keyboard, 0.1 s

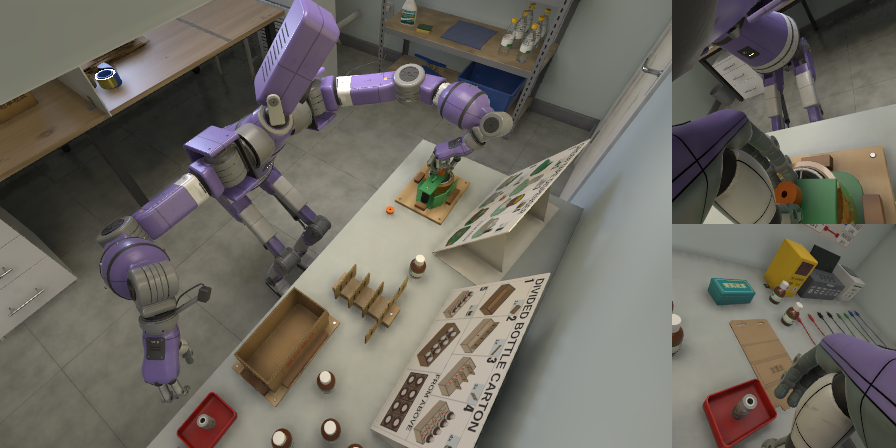R -330 758 185, -1 100 0, -3 0 -100, 40, tips 15 20 125, 23 74 125, 6 74 125, -10 40 66. L 313 841 824, 0 100 0, 99 0 -13, 18, tips 14 -30 124, 24 -62 125, 6 -64 125, -10 -43 55. Base. Camera 935, -3 81 59, 100 3 0

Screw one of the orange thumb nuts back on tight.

L> q1 x14 thumb 0 10 4 index 1 -6 2 middle 0 -6 2
